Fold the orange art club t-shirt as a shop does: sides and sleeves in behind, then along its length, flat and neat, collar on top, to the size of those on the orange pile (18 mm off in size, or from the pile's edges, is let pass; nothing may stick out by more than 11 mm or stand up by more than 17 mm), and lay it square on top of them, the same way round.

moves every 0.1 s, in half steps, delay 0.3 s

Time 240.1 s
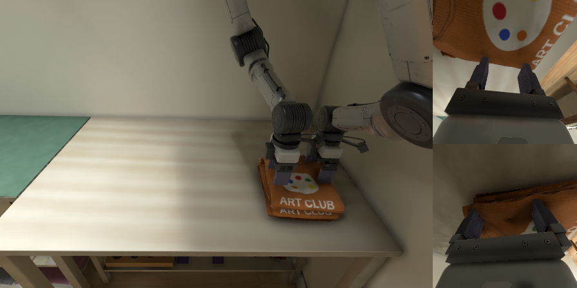C535 R583619387500600496500496400094e575528320 L546609368500600499502499400053e526540444

R501500502 L501500502500500500486e532484501
L500500494
L501500481
L499504482500502500500
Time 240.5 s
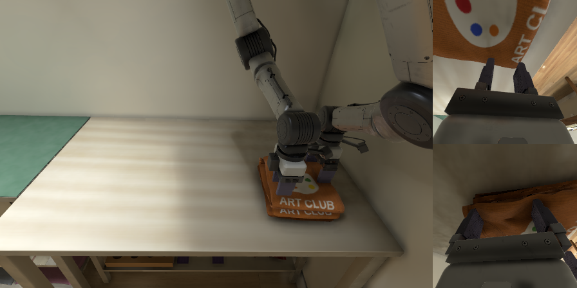C535 R583619387500600496500496400094e575528320 L547609359500600500501500400035e532537435

L500510492
L500518500
L500524500
L500528500
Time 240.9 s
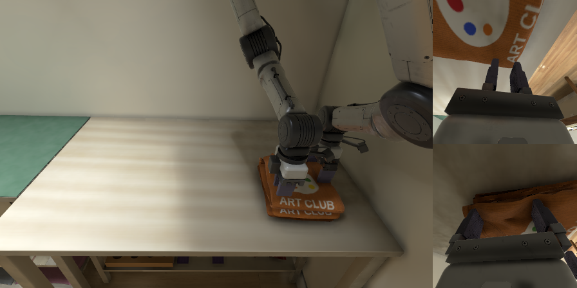C535 R583619387500600496500496400094e575528320 L547610356500600500500500400025e532537432

L500530500
L498524501
L498518501
L500512500
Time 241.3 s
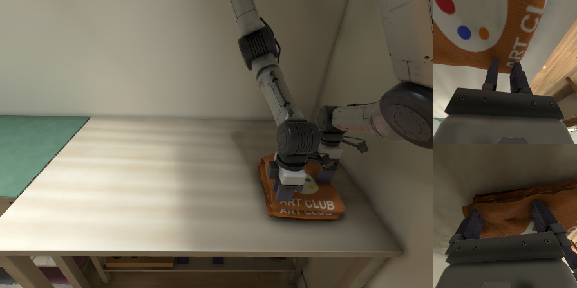C535 R583619387500600496500496400094e575528320 L547616356500600500500500400025e530538429

L500506500
L500502500
L500502500
L501502498
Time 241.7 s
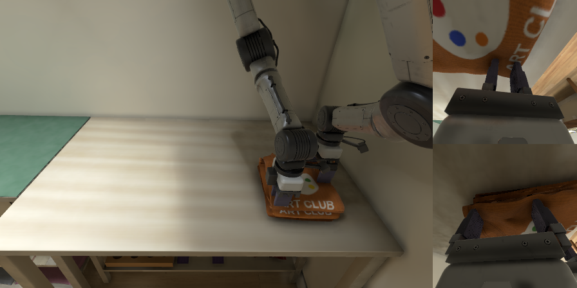C535 R583619387500600496500496400094e575528320 L547619356500600500500500400025e529538428

L501500496
L500500494
L498500494
L500500492
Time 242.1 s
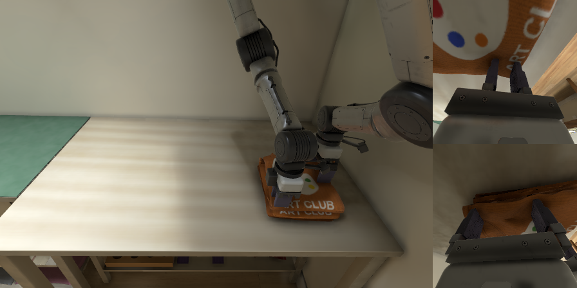C535 R583619387500600496500496400094e575528320 L547620356500600500500500400025e529538427

L500500494
L500500494
L499502496
L499502496
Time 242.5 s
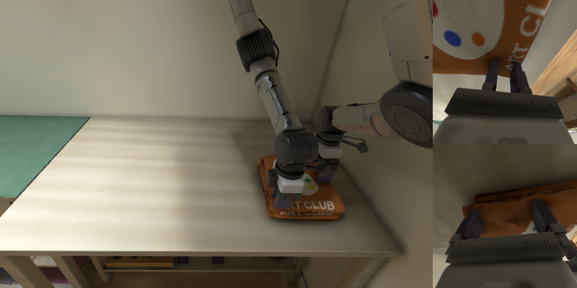C535 R583619387500600496500496400094e575528320 L547619354500600500500500400025e529538426

L499500496
hold
L499504498
L500506500
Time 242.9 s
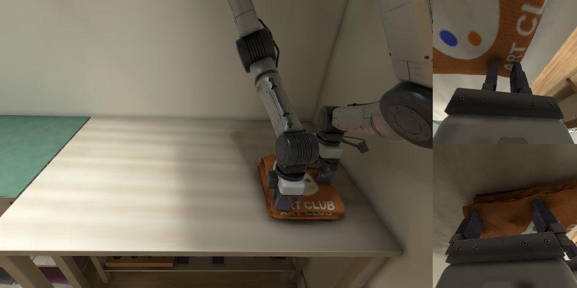C535 R583619387500600496500496400094e575528320 L547620353500600500500500400025e529538425

L500506500
L500506500
Le508496498
L500502500
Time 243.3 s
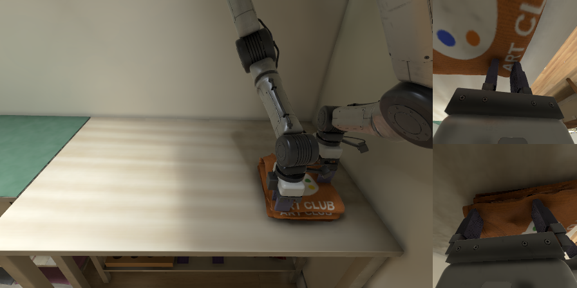C535 R583619387500600496500496400094e575528320 L547620353500600500500500400025e529538424

hold
L500502500
hold
hold
